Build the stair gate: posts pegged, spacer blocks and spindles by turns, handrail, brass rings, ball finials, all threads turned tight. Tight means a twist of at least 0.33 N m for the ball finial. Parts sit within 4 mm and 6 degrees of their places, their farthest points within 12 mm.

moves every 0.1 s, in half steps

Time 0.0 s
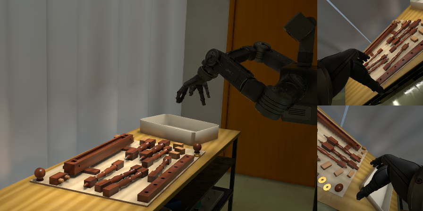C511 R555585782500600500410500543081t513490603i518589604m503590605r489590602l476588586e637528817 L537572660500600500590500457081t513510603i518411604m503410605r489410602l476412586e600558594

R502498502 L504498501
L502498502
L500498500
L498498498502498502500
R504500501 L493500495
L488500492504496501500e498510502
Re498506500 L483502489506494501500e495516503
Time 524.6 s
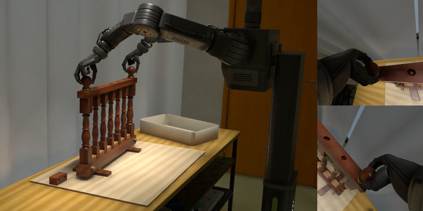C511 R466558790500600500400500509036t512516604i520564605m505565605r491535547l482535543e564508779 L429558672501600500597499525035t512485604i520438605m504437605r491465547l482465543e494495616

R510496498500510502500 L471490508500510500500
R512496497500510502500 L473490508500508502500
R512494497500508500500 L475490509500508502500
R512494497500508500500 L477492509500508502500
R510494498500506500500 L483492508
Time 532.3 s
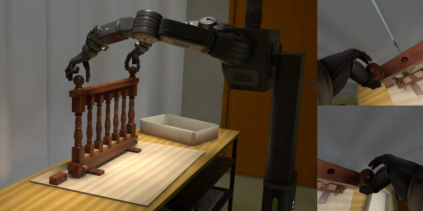C511 R468555790500600500425500566062t512503604i520577605m505577605r492534555l482533550e562499775 L421555675500600500597500474062t512498604i520423605m506423605r492466556l482467550e493499611

R517442494500486500500 L517440494500506502500
R547458482500482500500 L547458482500506500500
R577478469500478500500e573474543 L578476471500508500500e522476434
R602490459500476500500e593476551 L602490459500508500500e529478416
R613496455500474500500e599482550 L613496455500510500500e534484411
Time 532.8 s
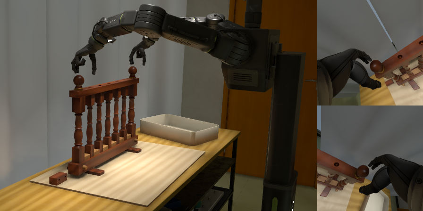C511 R476547786500600500417500556062t512502604i520577605m505577605r492534555l482533550e572494781 L430548672499600500595501470063t512498604i520423605m506423605r492466556l482467550e497495602

R617498454500474500500e600492548 L615500454500510500500e535494415
R609500456498476500500e594500539 L608502458500510498500e534500421
R596500461498478498500 L596502463500508498500e532504432
R581500466498482498500 L581500468500508498500e527508445
R566500473500484498500 L566500473e523506456
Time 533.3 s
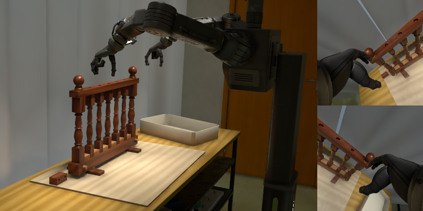C511 R497547778499600500409499542062t512502604i520577605m505577605r492534555l482533550e591493789 L450547664498600500593502464063t512498604i520423605m506423605r492466556l482467550e503494586

R549502479500488498500 L549500481500504498500
R530500487
L515500495
hold
hold
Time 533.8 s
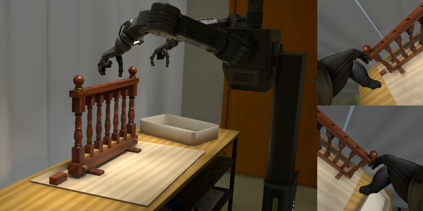C511 R503547775500600500407500538062t512502604i520577605m505577605r492534555l482533550e597494790 L456547661499600500593501463063t512498604i520423605m506423605r492466556l482467550e506495582

hold
hold
hold
hold
hold
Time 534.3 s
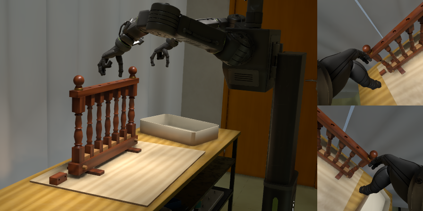C511 R503547775500600500407500538062t512502604i520577605m505577605r492534555l482533550e597494790 L456548661499600500593501463063t512498604i520423605m506423605r492466556l482467550e506495581

hold
hold
hold
hold
hold
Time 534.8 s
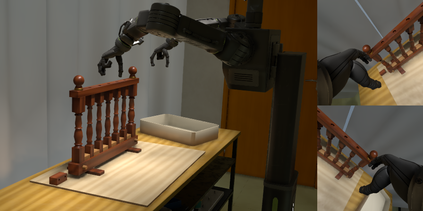C511 R503547775500600500407500538062t512502604i520577605m505577605r492534555l482533550e597494790 L456548661499600500593501463063t512498604i520423605m506423605r492466556l482467550e506495581

done
